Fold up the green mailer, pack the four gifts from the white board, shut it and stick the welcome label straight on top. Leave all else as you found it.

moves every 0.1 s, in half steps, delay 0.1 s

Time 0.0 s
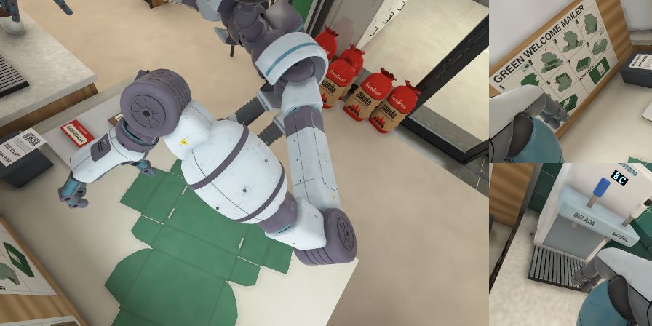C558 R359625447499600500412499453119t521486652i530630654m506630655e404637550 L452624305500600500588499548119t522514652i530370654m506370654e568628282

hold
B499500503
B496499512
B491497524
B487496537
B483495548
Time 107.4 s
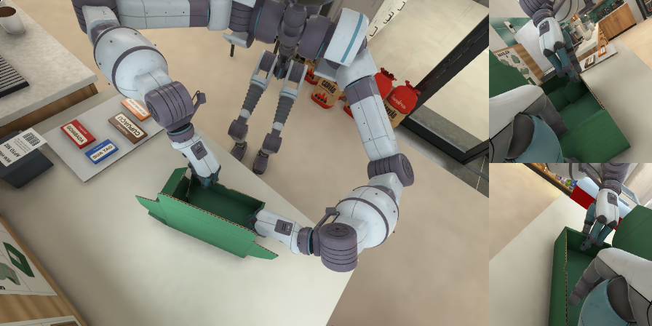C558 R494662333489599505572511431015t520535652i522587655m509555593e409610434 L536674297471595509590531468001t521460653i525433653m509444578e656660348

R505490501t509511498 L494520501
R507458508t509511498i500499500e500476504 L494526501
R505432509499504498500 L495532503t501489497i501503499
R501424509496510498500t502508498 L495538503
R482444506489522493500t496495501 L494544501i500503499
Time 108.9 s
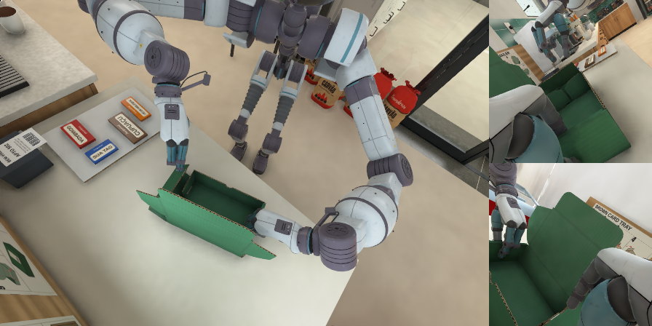C558 R477645335500594467506467406015t521533653i523583655m509555593e398613464 L536674297470595508589531468001t521459653i525433653m508442577e656661348

R462512495478542490500
R461512493476542491500e499526505
R463514492476542491500e501526495
R463520492476544491500e502530485
R464530491478544490500e503536477
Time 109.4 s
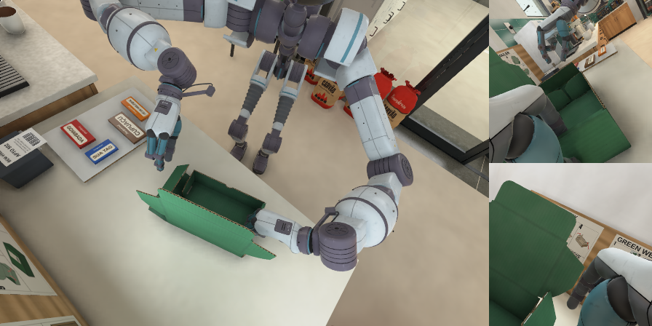C558 R467646334494585448468449420015t521533653i523583655m509555593e397621465 L536674297470595508589531468001t521459653i525433653m508442577e656661348

R471548490480536491500e506538475
R479564489485526495500e506540478
R488576488493516500500e507538477
R496578489
R498576489
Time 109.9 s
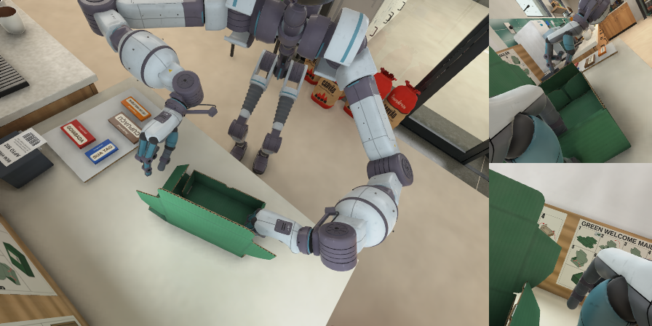C558 R462659333485578439448441438015t521533653i523583655m509555593e399630461 L536674297470595508589531468001t521459653i525433653m508442577e656661348

R499572491
R499550491
R499524494e501502497
hold
hold
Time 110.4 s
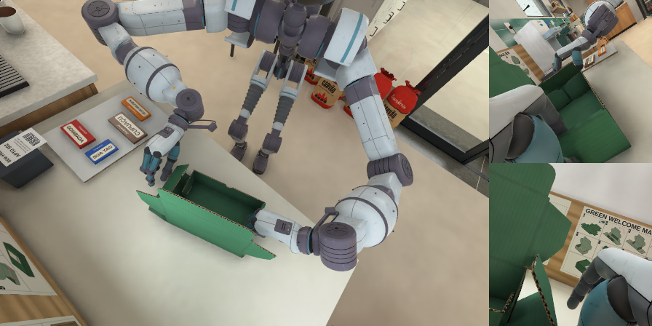C558 R462670332485578439448441438015t521533653i523583655m509555593e399634460 L536674297470595508589531468001t521459653i525433653m508442577e656661348

hold
hold
R499506494
R499506491
hold
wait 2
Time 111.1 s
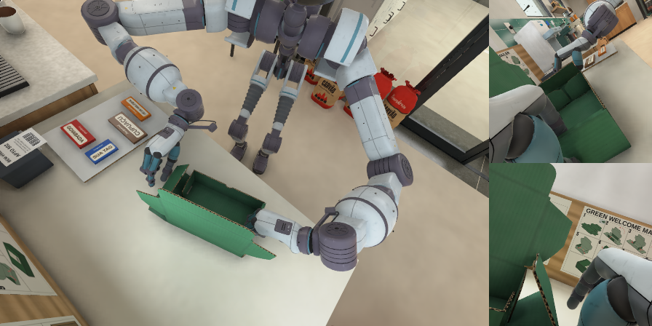C558 R462670332485578439448441438015t521533653i523583655m509555593e400634459 L536674297470595508589531468001t521459653i525433653m508442577e656661348

R519496496499514498500
R539486495497526499500
R549482489498526501500
R544484483501518502500e531504416
R535486481e525494436
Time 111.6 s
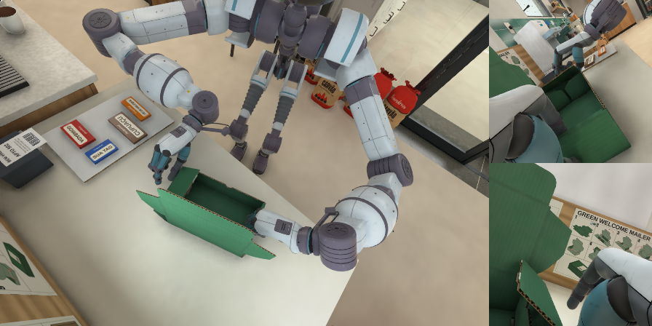C558 R470666331476577441439441448015t521534653i523583655m509555593e405637444 L536674297470595508589531468001t521459653i525433653m508442577e656661348

R532486479501498502500
R526488482500486500500
R522488482500474500500
R518492487498464508500
R516494488496454516500e474480562
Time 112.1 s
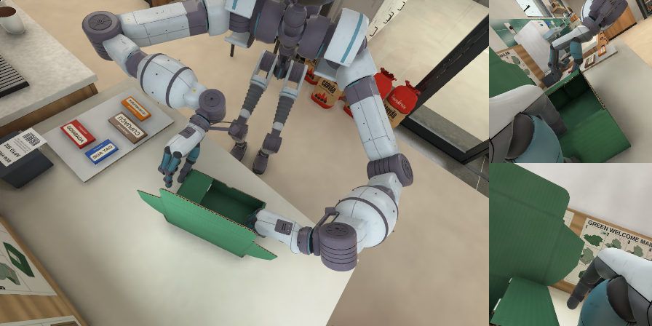C558 R477661328483576437450439439015t521533653i523583655m509555593e405635443 L536674297470595508589531468001t521459653i525433653m508442577e656661348

R512498488500442519500e469472584
R507500489503434517500e467464597
R504504491508432514500e473460591
R507506491515436514500e481450565
R506506490522440513500t502499501
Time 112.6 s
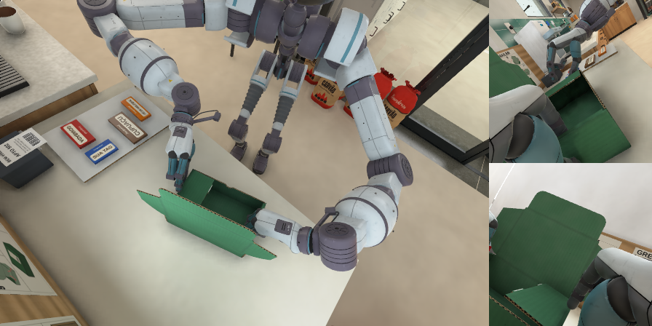C558 R481661326504578438499438422015t520533653i523583655m509555593e398625462 L536674297470595508589531468001t521459653i525433653m508442577e656661348

R506506487525448511500e496434512
R503506486527462507500e504436488
R503508486529472506500t502500500e510434473
R505510485530476508500e514426461
R503512482531476509500t502501499e521418453 Le499524505
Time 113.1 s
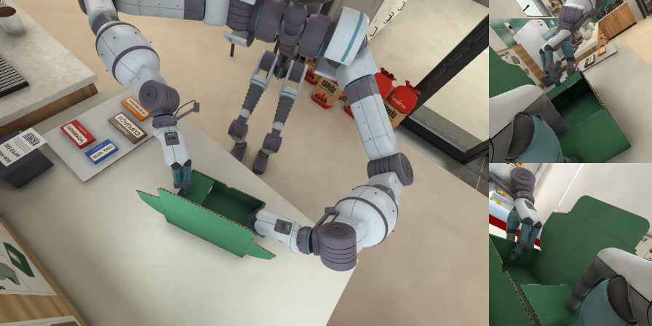C558 R483663325514591461532459415017t521532654i523584655m509555593e399608459 L536674297470595508589531468001t521459653i525433653m508442577e656660348

R500514477529476510500i500499499e525428448
R499514470527476510500e524460443
R499516470523470512500t502502500e517506446
R500516472521462511500e514544445
R501514474518456510500t501504500e513562443
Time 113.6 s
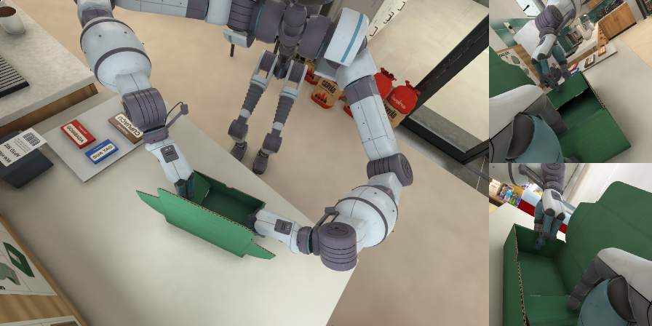C558 R483665321510598484558481420018t523530654i523583654m509555593e405602445 L536674297470595508589531468001t521459653i525433653m508442577e656661348

R501516478517444513500t500505499e522558431
R503514482516432519500t500506499i500500501e533536419
R507514484517426520500t499505499e544518411
R508522486518448522500t499505499e545498420
R507532489517478525500i500499500e537486441
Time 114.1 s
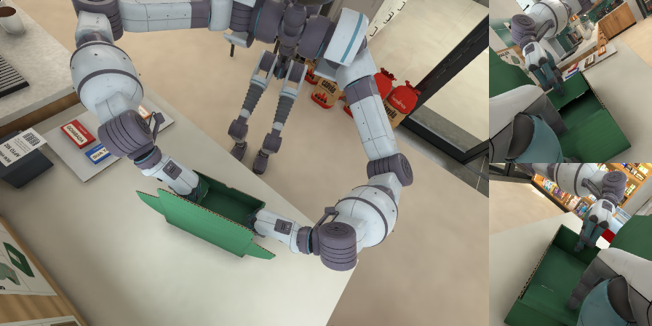C558 R484667318498600500592501460018t523531654i523583655m509555593e413610426 L536674297470595508589531468001t521459653i525433653m508442577e656661348

R505538492514496527500t498507499e530478457
R505540492512500523500e526476466
R505536492511500522500t499507499e526480466
R503532493510500520500t500508499
R501522495506500515500i500499500
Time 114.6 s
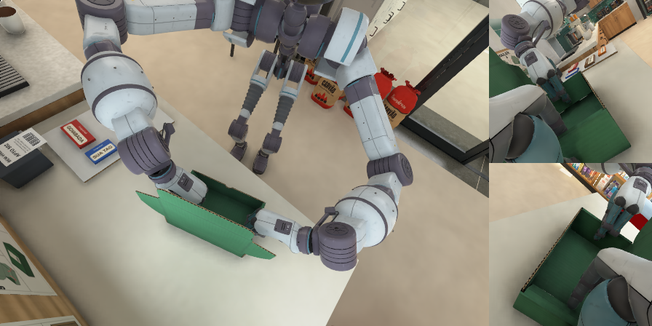C558 R484673318480598508591521464018t521530654i523583655m509555593e419605419 L536674297470595508589531468001t521459653i525433653m508442577e656661348

Rt500509498
R501512495t500509498
Rt500510498
Ri500499499
Rt501509498i500495499
R498516497t502518496i502483496m500500498
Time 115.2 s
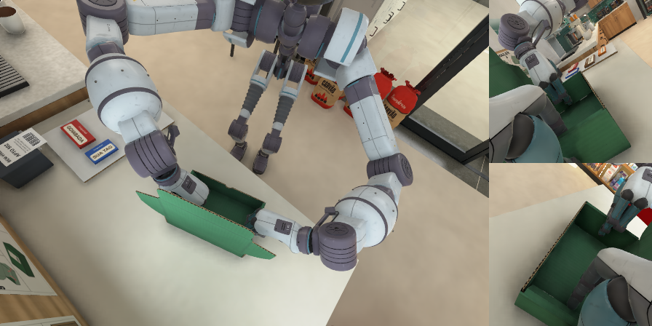C558 R484674318476597509590526464017t521531653i523582655m509555593e421604416 L536674297470595508589531468001t521459653i525433653m508442577e656661348

R496520498502502503500t503529491i504472491m500499496
R495520499t504536488i505471488
R495518499t504534488i504477490m500500496
R495516499502500499500t504534488m500500496
R498516497501500497500t504528490i503485494m500500496 L496548500
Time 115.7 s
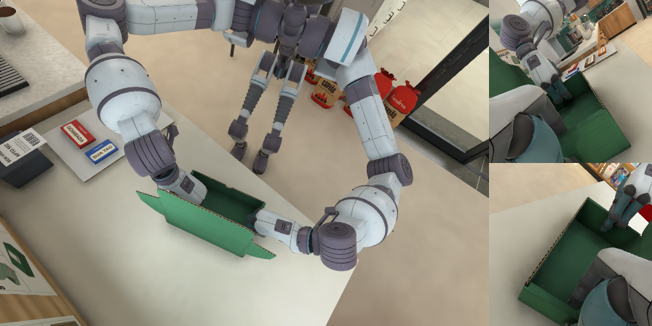C558 R482675319475596509589527463000t521540652i526564650m509554587e420604417 L536674297470595508589531468001t521459653i525433653m508442577e656661348

R496518498501500497500m500500496
R495518499500500496500i503484493m500500496
R493518500500500493500i501483491m500500496
R491518501500500493500
R491518501498500492500m500501497
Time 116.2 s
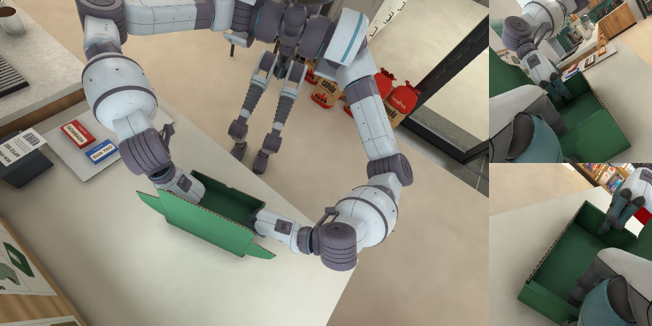C558 R482674319479598508590522463000t522541652i527564650m509555582e418606419 L536674297470595508589531468001t521459653i525432653m508442577e656661348

R491518501498500492500
R491518501498500489500
R492518498498500489500
R492518498498502489500
R490518499498502489500
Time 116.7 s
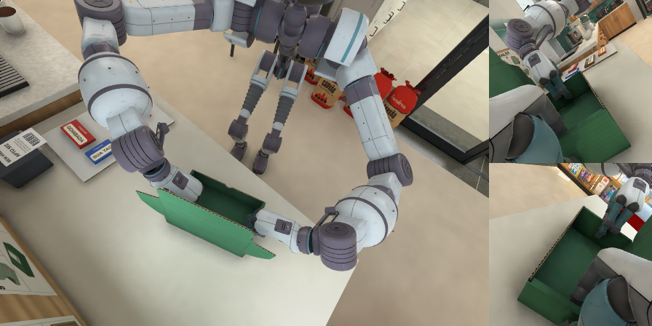C558 R482674319486599505592514463000t521541651i526565650m509557579e415609422 L536674297470595508589531468001t521459653i525432653m508442578e656661348

hold
Re493506511
hold
hold
R493526497505502504500
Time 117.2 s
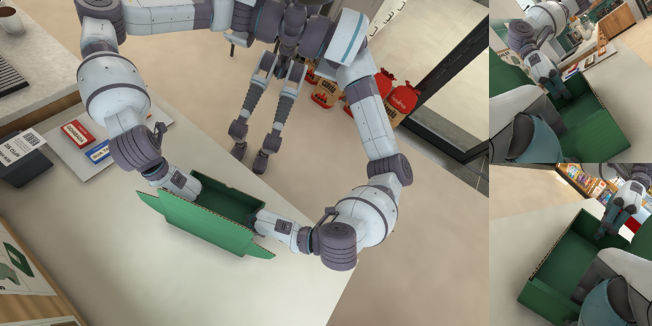C558 R482674319488599504592513463000t521541651i526565651m509558579e415609423 L536674297470595508589531468001t521459653i525432653m508442578e656661348

R498532497508502514500
R500538496510500517500
R501542495510500517500i503483492m500499500
R500540496507500512500
R496538498
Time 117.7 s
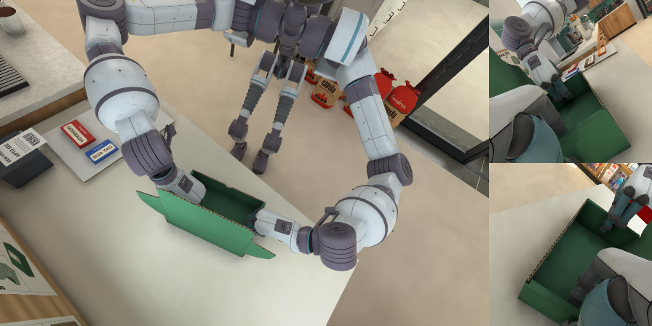C558 R482676319475596509589527464000t523540652i531563649m509556579e420605417 L536674297470595508589531468001t521459653i525432653m508442577e656661348

Ri497486494
R496532500503500501500
R496532500
hold
R494528494
R495514496502500499500e498500504
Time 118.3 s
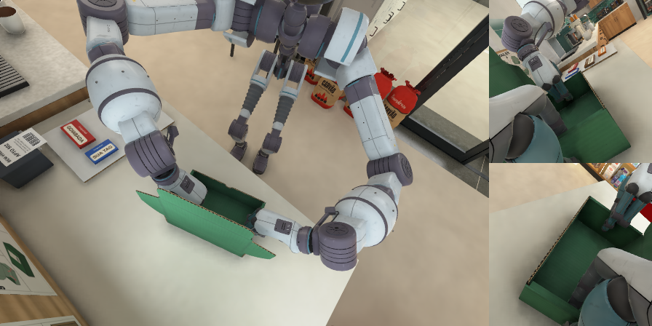C558 R482676320474596510589527463000t520540652i526563649m509556579e420605417 L536674297470595508589531468001t521459653i525432653m508442577e656661348

R493496497500500496500e496496505
R491484496496500489500e485502521
R487476498493500481500t505525491i503486494
R482482501486500464500
R474494504479500450500t504523492i502489495
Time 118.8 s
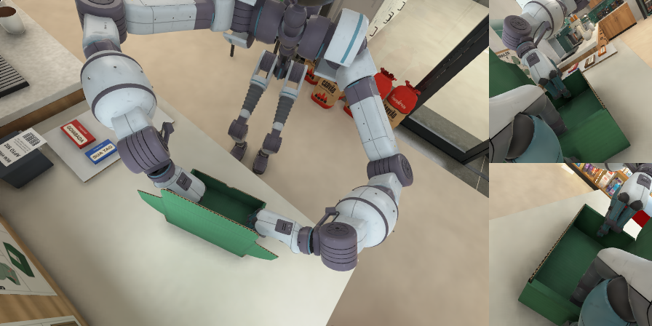C558 R483672319484599506592517464002t520539652i527563650m509559580e415608423 L536674297469595508589531468000t521458653i525432653m509443577e656661348

R470504504478502439500t503522493i500493497m500497500e446590586
R474512504479502441500t502517495i500493497m500497500e459592576
R483514499485502460500i502486495e476564549
Rt501512497e490530522
Rt501510498i502487496
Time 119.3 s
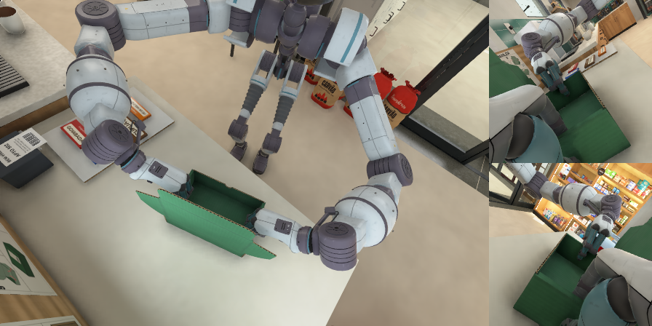C558 R480672320524597489590474465000t521544651i525569653m509557579e407624436 L536674297470595508589531467001t521459653i525432653m508442577e656661348

Rt500508498i501490496
Rt500505499i500493498
R495508496501502495500i501493497
R497508495499502491500t500504499
R499510494499500494500t500505499i502490497
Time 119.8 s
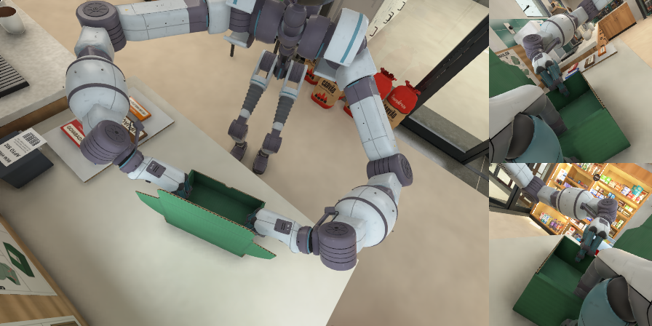C558 R480671320526596489589471464000t521543652i525569654m509556579e407626437 L536674297470595508589531467001t521459653i525432653m508442577e656661348

R502510492
R505512492
R503518493
R501526495i501492497
R501534495
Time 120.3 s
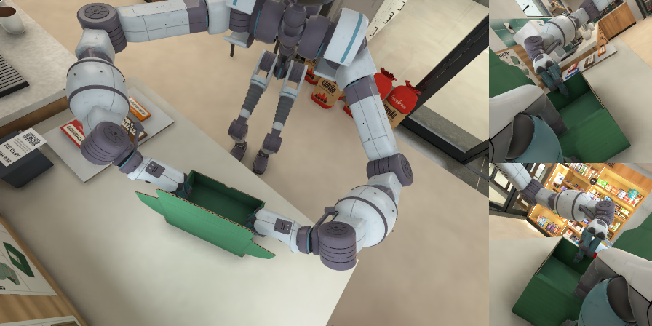C558 R481672320528595488588470464000t521542653i525567654m509556578e407627437 L536674297470595508589531467001t521459653i525432653m508442577e656661348

R501540495t500506499
R501546495t501509498i500496499
R501548495
hold
hold
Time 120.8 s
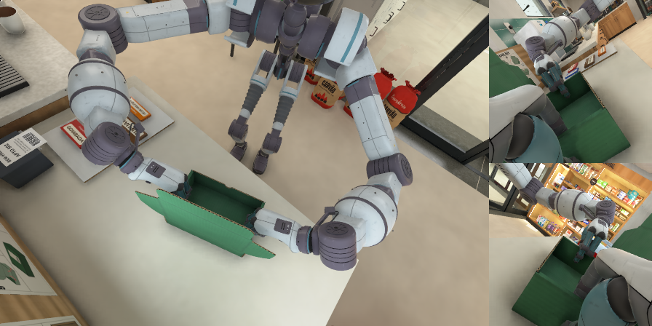C558 R481673320528595487588469465001t521541653i525567654m509557577e407628437 L536674297470595508589531468001t521459653i525432653m508442578e656661348

R501530495t501507499i500497499m500499501 L496532500506506499500t501493498i501502499m500501501
R501514495t500502500i500499500m500500501e502498496 L497518502508510498500t500498500i500501500m500500501
R503502493t500499500i500501500e501488497 L495506503506508499500t500501500i500500499
R501490495e501488495 L497492502i499499500
R503476498504500502500t500499500i500501500 L498468501500502493500t501501500i500499500
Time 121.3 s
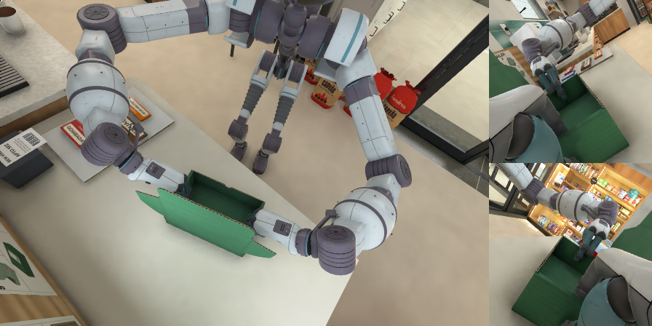C558 R481672319528595488588470464003t521539653i525568654m509557578e407626437 L536674298472595512588531464003t521460653i525431653m509442578e654660347

R500466500504500507500i500501500 L501442502496500486500i500499500e493452484
R499462503502500508500t500498499i499504500 L508428502494494482500t500502499i499496500m500500501e499440482
R498464504503500510500t500494499i498510500m500500502 L515430498494486482500t500506500i499491501m500500502e509444488
R498466501505500509500t500491500i498515501m500498508 L527444495498472485500t500508500i498486501m500502505e532456499
R497464499505502509500t501489500i498517500m500498510 L538456494501460490500i498486501m500503510e557466513
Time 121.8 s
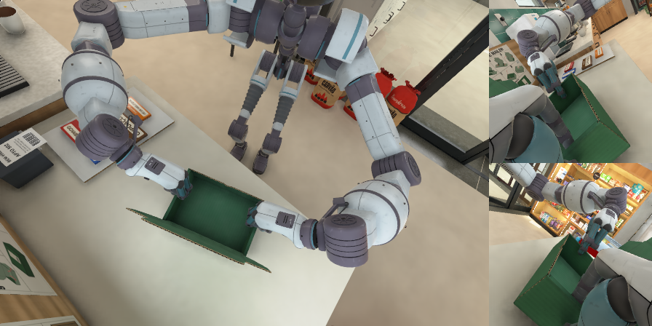C558 R480663320522597491590477463011t521535653i524575654m509557579e407619436 L538659297483598507594518470011t521465653i524424654m509442580e655647344

R491464505506506510500t500489500i498514500m500499505 L543466493500452493500i499492501m500502506
R482462513507512512500t501489500i499511500m500498505 L542470496501452495500i500498501m500500503
R474470518506518510500i499507500m500499505 L540470497501452495500i500501500m500501505
R467478519505524509500m500500505 L539470495501452495500
R464482522504526507500t500499500i500502500m500501503 L540472493501450495500
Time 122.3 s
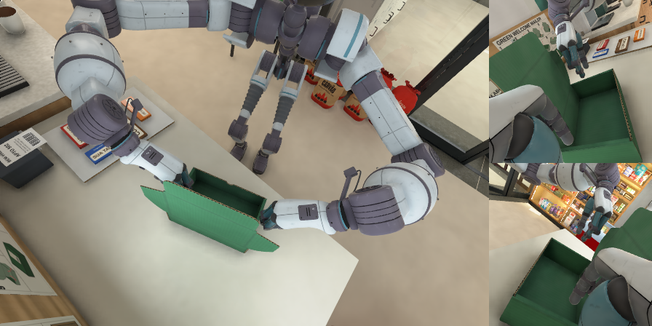C558 R475655322512599495587487453034t522520653i521595654m509553591e406610440 L549650296489599502599511512019t521469653i523414655m509446590e671640349

R466482520504524507500e488472538 L540474493501450495500m500500502
R466484520506524506500e489472537 L541472494501452495500e526480512
R467484519506526506500 L541470494500452493500e532466514
R466486520507526508500 L541474494502452492500e530462512
R466482521505524509500 L541468494500452493500
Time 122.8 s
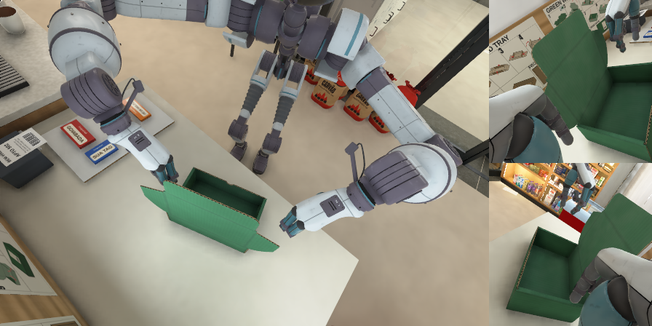C558 R466650328506600497574494433035t522520653i522596654m509554593e403604450 L560642294494600500584505554019t521469653i523414655m509446593e680632354

R467484522505524509500 L541472494502452492500
R469484518504524507500 L538474494503454493500
R478490511 L523484496501472495500
R493498504501504502500 L508496498499490498500
hold
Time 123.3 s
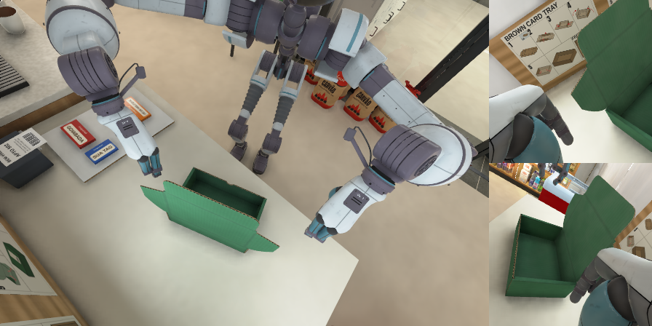C558 R459647332500600500562500421035t522520653i522596654m509554593e401601456 L569636293499600500560501580019t521469653i523415655m509446593e682628354

hold
R500500500
hold
R499498503 L499498503
R500498504 L502498503
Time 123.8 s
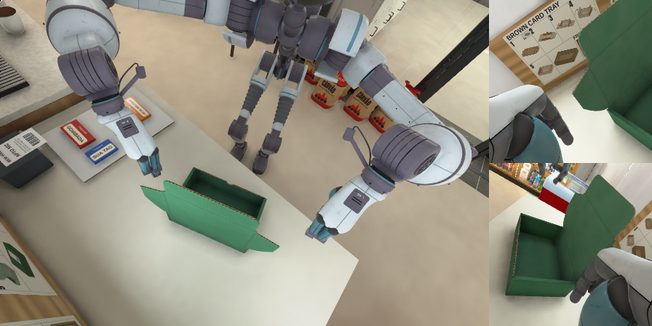C558 R459647332500600500562500421035t522520653i522596654m509554593e401601456 L569636292498600500560501580019t521469653i523414655m509446593e682628354

R501496506 L502498503
hold
hold
L500500500
hold
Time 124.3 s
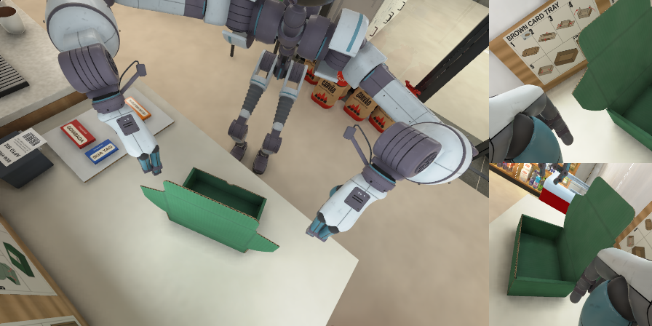C558 R459646333500600500562500421035t522520653i522596654m509554593e401601457 L569635293498600500560501580019t521469653i523415655m509446593e683628355

Ri500502501m500500501
Rt500493502i501509502m499501512
Rt500482502i504519502m498511536
Rt500473500i506527499m497544555
Rt500476498i507520498m498570547
Rt500484497i505514497m499562523
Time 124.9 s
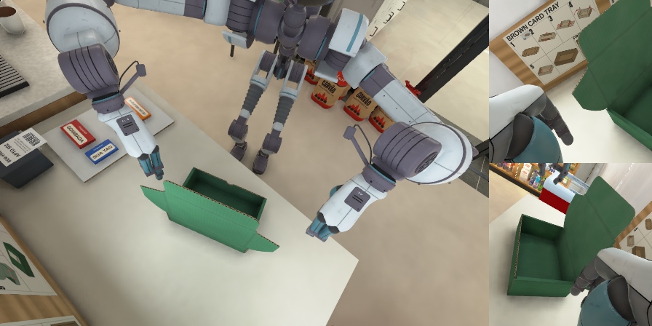C558 R459646333500600500562500421083t521497655i526621656m506579643e401601457 L569635293498600500560501580019t521469653i523415655m509446593e683627355

hold
Rm500513499
hold
R495502508500508500500t500503501i500497501m500495500
R483506526500522500500t500507501i500494501m500490500e491494540
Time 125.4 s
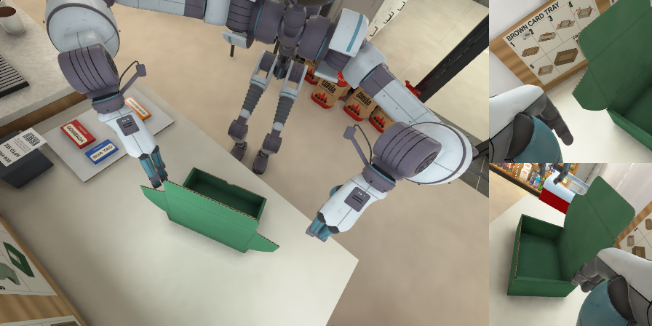C558 R459646333500600500561500421119t521486652i530630654m506630654e401601457 L569635293498600500560501580019t521469653i523415655m509446593e683628355

R473508541500532500500t500510501i500490501m500488500e487492561
R470508548500534500500t500510500i500490500m500489500
R470508548500536500500t500510500i500490500m500489500
R469508546500536500500t500510500i500490500m500489500
R471510545500536500500t500511500i500490500m500489500
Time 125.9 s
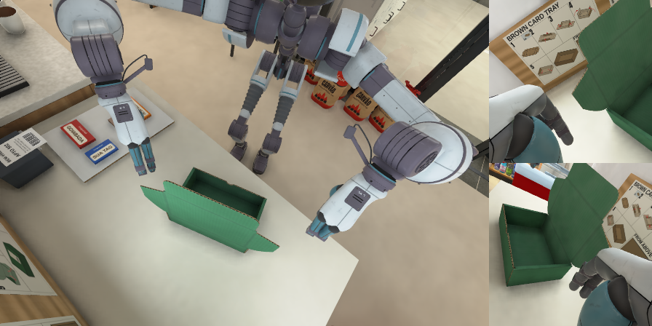C558 R452648344500600500535500406092t521501653i530614655m506612654e397601474 L569635293498600500560501580019t521469653i523415655m509446593e683628355

R471508545500536500500t500511500i500490500m500489500
R470508548500534500500t500511500i500489500m500489500
R470508548501534502500t500511500i500489500m500495500
R471510545503536501500t500503500i500496500m500495500
R471508545501536502500t500502500i500496500
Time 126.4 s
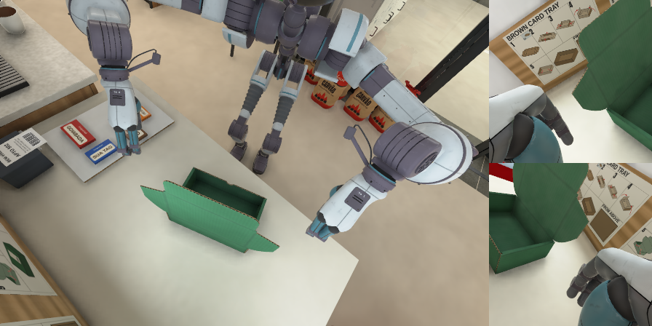C558 R444650356500600500504500400059t521518653i530598655m506597654e396605488 L569635293498600500560501580019t521469653i523414655m509446593e683628355

R471508545500536500500t500503500m500498500
R470508548500534500500t500499500i500499500
R470508548503534501500t500506500i500495500m500498500
R471508545503536501500t500501500i500499500m500500501
R471510545501536502500t500503500i500498500m500499500
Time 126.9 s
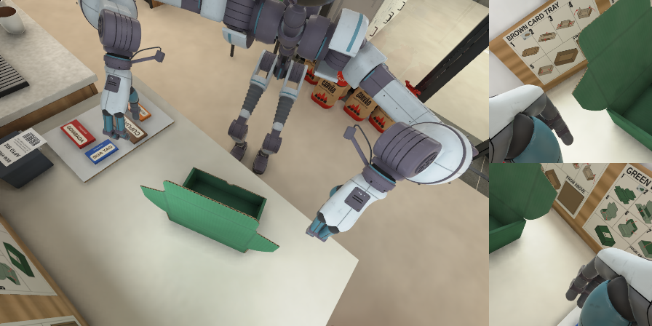C558 R436653369501600500471500404053t521520653i530594655m506594654e396610500 L569635293498600500560501580019t521469653i523414655m509446593e683628355

R471512545501536502500t500499500i500502500m500501500
R469514546503536501500t499500500
R471518545503534501500t499500500
R475534540501530502500t500501500
R484558528501520502500t501500500
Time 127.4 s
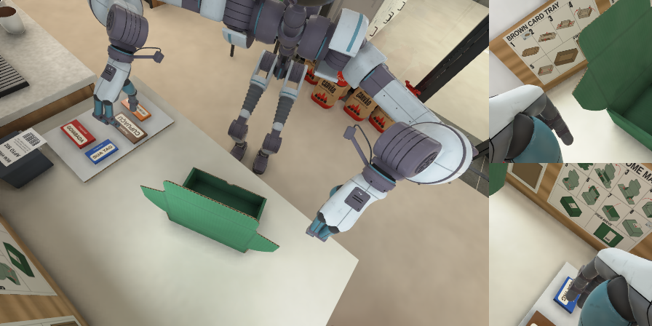C558 R428656380501600500442500419054t521521653i530595655m506595655e397614509 L569635293498600500560501580019t521469653i523414655m509446593e683627355

R490560515503512501500
R496536505
R500510500
hold
hold
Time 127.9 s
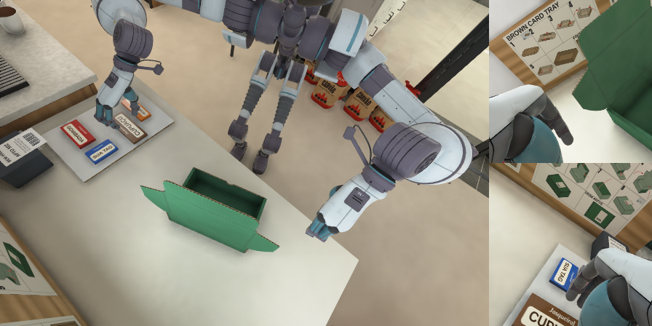C558 R426666383501600500436501424054t522521653i530595655m506595655e397616510 L569635293498600500560501580019t521469653i523414655m509446593e683627355

hold
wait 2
R501498497
hold
R500500500
hold
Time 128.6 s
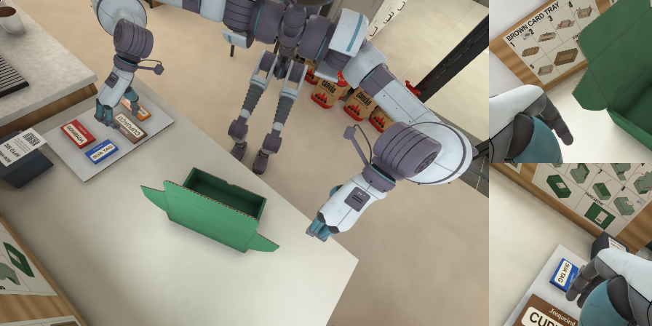C558 R426665383500600501436501423054t522521653i530595655m506595655e397616510 L569635293498600500560501580019t521469653i523414655m509446593e683627355

R500502500t500499500i500501500m500501500
R499510498
R497520499m500501500
R497528499
R497532499
R499534498
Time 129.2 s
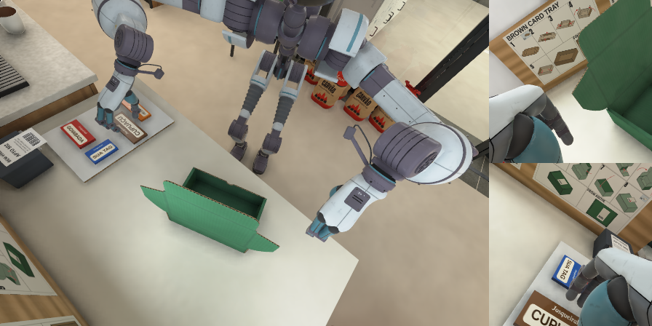C558 R426671383500600501436501423055t522520653i530596655m506596655e397617510 L569635293498600500560501580019t521469653i523414655m509446593e683627355

R500530500
R501526502
R500520500
R500512500
hold
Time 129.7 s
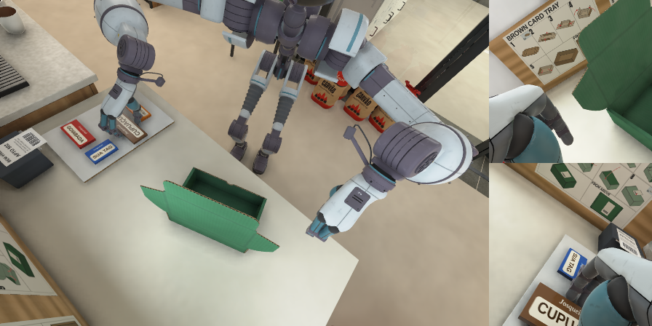C558 R426676383500600500436500423057t521519653i530596655m506596655e397618510 L569635293498600500560501580019t521469653i523414655m509446593e683627355

Rt500501500i500501500
hold
Ri500498500m500498500
R500504500i500495500m500495500
R500502500
R500502500i500495500m500500499
Rt500504500i500499500m500499500
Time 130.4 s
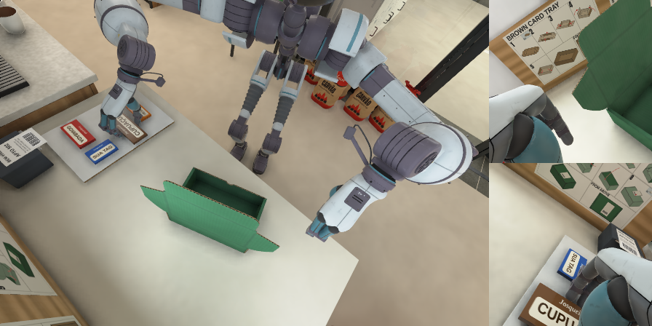C558 R426676383500600500436500423056t521518653i529594655m506595654e397618510 L569635293498600500560501580019t521469653i523414655m509446593e683628355

Rt501509499i500497499m500498499
Ri500496499
Ri500495499m500497499
hold
Rt500507499
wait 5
R500490500
R500476500
R500454500
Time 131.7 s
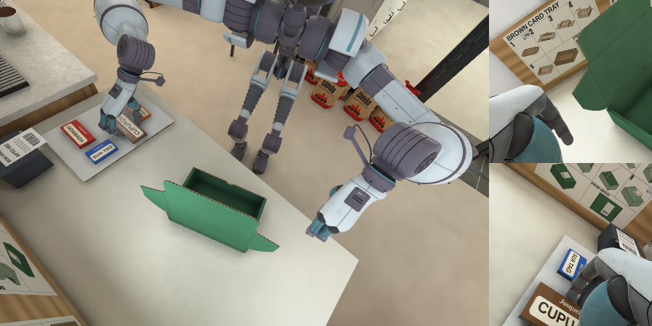C558 R426674383500600500436501423054t521520653i530594654m506595654e397618510 L569635293498600500560501580019t521469653i523415655m509446593e683628355

R501436497
R506422490
R513420476500496500500e495470468 Le500502500
R526438450500492500500
R538460426500488500500
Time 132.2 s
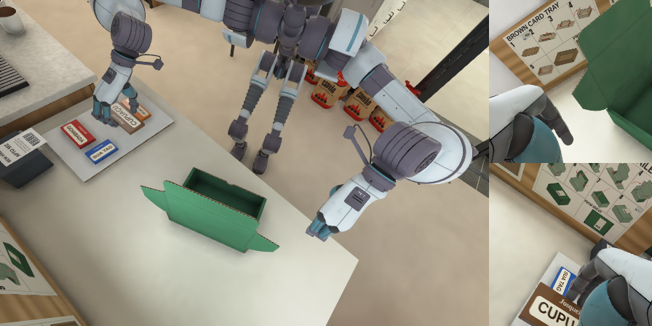C558 R428656378500600500438500422054t521520653i530594654m506595654e396612504 L569635293498600500560501580019t521469653i523414655m509446593e683628355

R544482413502486499500
R546488410500486500500 L499502498502500499500
R546490410498486501500e504468405 L500500500
R547492411498486501500e509464406
R550492412498486501500
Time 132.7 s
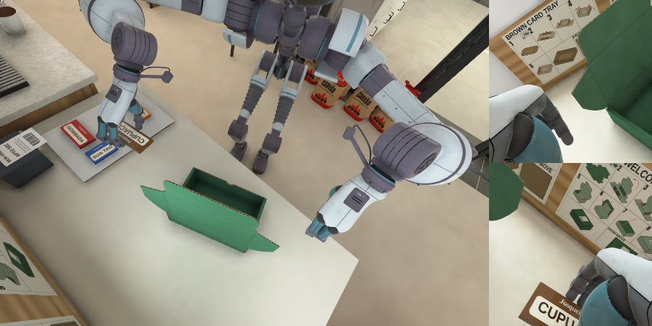C558 R441653354500600501448501414054t521520653i530594654m506595654e397603478 L569635293499600501560500580019t521469653i523414655m509446593e682628354

R554492414497486499500
R559494419499486498500
R564494424500488500500e522480412
R575496434498492501500e528474414
R583496444498494501500e527480421
